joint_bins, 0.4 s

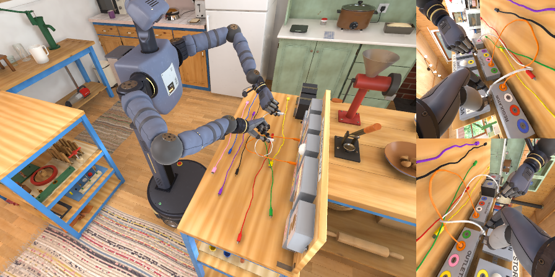R joints 90 45 -111 113 11 -33 16, 602 -100 1008, 81 -12 -57, 14 99 0, 2, tips 14 35 124, 16 58 126, 7 45 63, -10 43 56, -22 42 51. L joints 97 42 -118 103 15 -14 13, 631 88 1015, 82 -3 -57, 4 100 1, 1, tips 14 -36 124, 16 -59 125, 7 -45 63, -10 -43 56, -22 -42 51. Torso joints 746. Base. Camera 585 -811 1691, -25 67 -70, 96 29 -7

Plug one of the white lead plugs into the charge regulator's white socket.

85 117 144 88 92 153 133 0 128 128 128 128 128 128 128 128 128 128 128 128 128 128 128 79 109 152 74 106 158 120 1 128 128 128 128 129 127 128 128 128 128 128 128 128 128 128 128 128 128 128
